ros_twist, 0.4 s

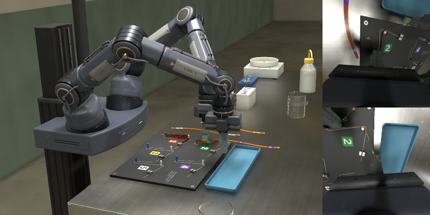R 599 -163 884, 0 0 -100, 99 13 1, 0. L 503 -70 874, 2 -34 -94, 6 -94 35, 0. Base. Camera 1001 -1479 1454, -41 86 -29, 91 41 -4

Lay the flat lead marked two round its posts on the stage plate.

right_twist: {linear: {x: -0.105, y: -0.009, z: 0.000}, angular: {x: 0.00, y: 0.00, z: -0.79}}
right_gripper: {position: 0.000}
left_twist: {linear: {x: 0.000, y: 0.001, z: 0.000}, angular: {x: 0.00, y: 0.01, z: -0.04}}
left_gripper: {position: 0.000}
cmd_vel: {linear: {x: 0.000, y: 0.000}, angular: {z: 0.000}}
